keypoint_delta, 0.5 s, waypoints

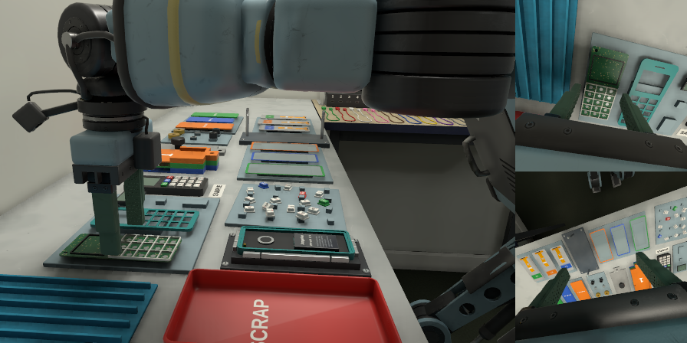R 130 -71 915, 0 100 0, -15 0 -99, 110. L -151 212 433, 0 100 0, 7 0 100, 65. Base. Camera 250, 1 31 95, 100 -2 0

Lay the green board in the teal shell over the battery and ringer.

R500500500 L501511499499500500499500500 B500500500
